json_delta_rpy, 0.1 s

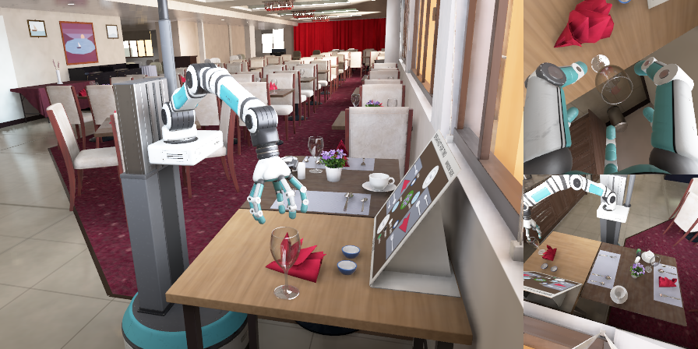R 623 -555 227, 22 -22 -95, 13 -96 25, 116, tips 0 -66 147, 63 -21 147, 39 54 147, -39 54 147, -63 -21 146. Base. Camera 885 -1552 659, -28 91 -30, 96 28 -4

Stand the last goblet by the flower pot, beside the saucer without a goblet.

{"arm": {"position": {"x": 1.9, "y": -2.5, "z": -10.0}}}
